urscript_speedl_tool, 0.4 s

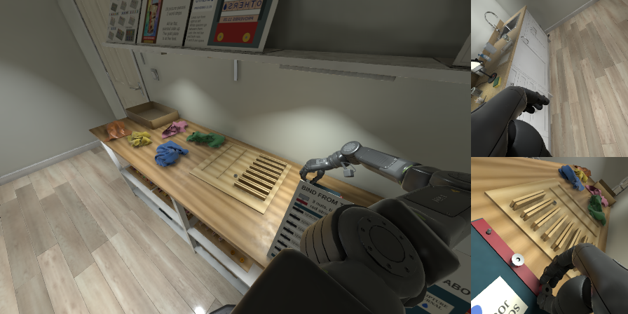R 347 553 513, -4 100 3, -92 -5 39, 12, tips 15 33 125, 23 59 125, 7 62 125, -10 43 56, -22 42 51. L -474 277 -138, 0 100 0, 96 0 -29, 96, tips 15 12 123, 21 -106 124, 4 -106 125, -13 -107 122, -28 -104 102. Base. Head -43 39. Camera 622, 0 62 78, 100 0 0

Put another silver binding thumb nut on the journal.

speedl(in_tool([0.001, 0.003, 0.002, 0.11, 0.03, 0.45]), a=5) # right
rq_move(255) # right
set_thumb([0.000, 0.007, -0.004]) # right
set_index([0.000, 0.000, 0.000]) # right
set_middle([-0.002, -0.003, -0.003]) # right
set_ring([0.000, 0.000, 0.000]) # right
set_little([0.000, 0.000, 0.000]) # right
speedl(in_tool([0.000, 0.000, 0.000, 0.00, 0.00, 0.00]), a=5) # left
rq_move(0) # left
set_thumb([0.000, 0.000, 0.000]) # left
set_index([0.000, 0.000, 0.000]) # left
set_middle([0.000, 0.000, 0.000]) # left
set_ring([0.000, 0.000, 0.000]) # left
set_little([0.000, 0.000, 0.000]) # left
set_base([0.000, 0.000, 0.000])
set_head([0.00, 0.00])
